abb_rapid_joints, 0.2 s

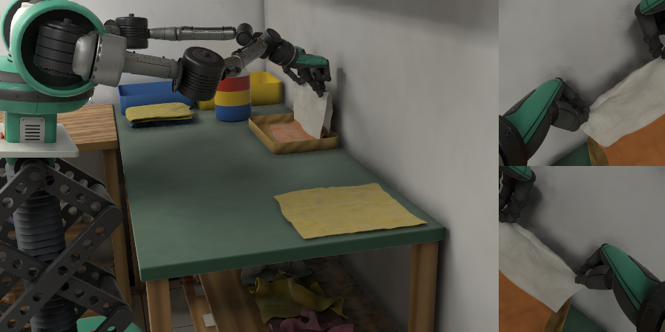R joints 81 7 -68 56 19 -57 55, 757 -10 156, 36 -2 -93, 93 1 36, 0, tips 14 41 126, 18 52 126, 6 45 63, -10 43 56, -22 42 51. L joints 89 29 -82 53 68 -29 16, 790 169 155, 36 -10 -93, -89 26 -37, 0, tips 14 -37 123, 21 -45 124, 4 -49 125, -13 -47 122, -28 -49 109. Torso joints 222. Base. Camera -106 -1600 533, 35 88 -31, 92 -38 -4
T_ROB_R: MoveAbsJ [81.2,7.2,-68.0,56.0,19.2,-57.1,55.1], vmax, fine, tool0;
T_ROB_R: g_MoveTo 0.0;
T_ROB_R: Set_thumb [14.0,40.6,125.8];
T_ROB_R: Set_index [18.1,52.2,126.0];
T_ROB_R: Set_middle [6.2,44.8,62.9];
T_ROB_R: Set_ring [-10.0,43.3,55.8];
T_ROB_R: Set_little [-21.9,41.8,50.8];
T_ROB_L: MoveAbsJ [88.9,28.9,-82.0,53.2,67.9,-29.4,15.6], vmax, fine, tool0;
T_ROB_L: g_MoveTo 0.0;
T_ROB_L: Set_thumb [14.2,-36.6,123.1];
T_ROB_L: Set_index [21.0,-45.4,124.0];
T_ROB_L: Set_middle [3.8,-49.1,124.6];
T_ROB_L: Set_ring [-12.9,-47.1,121.8];
T_ROB_L: Set_little [-28.1,-49.1,109.3];
Set_torso [221.7];
Set_base [0.0,0.0,0.0];

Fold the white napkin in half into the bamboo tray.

T_ROB_R: MoveAbsJ [79.9,8.0,-68.0,58.0,19.1,-58.1,55.7], vmax, fine, tool0;
T_ROB_R: g_MoveTo 0.6;
T_ROB_R: Set_thumb [16.0,56.1,121.4];
T_ROB_R: Set_index [19.2,38.2,120.8];
T_ROB_R: Set_middle [6.2,44.7,62.7];
T_ROB_R: Set_ring [-10.1,43.6,55.6];
T_ROB_R: Set_little [-21.5,41.8,50.7];
T_ROB_L: MoveAbsJ [87.9,30.4,-82.2,55.7,66.2,-29.2,17.8], vmax, fine, tool0;
T_ROB_L: Set_thumb [15.6,-41.7,121.7];
T_ROB_L: Set_index [20.4,-41.4,122.7];
T_ROB_L: Set_middle [4.0,-47.4,123.7];
T_ROB_L: Set_ring [-12.9,-47.4,121.7];
T_ROB_L: Set_little [-27.9,-49.4,109.3];
Set_base [0.0,0.1,0.0];
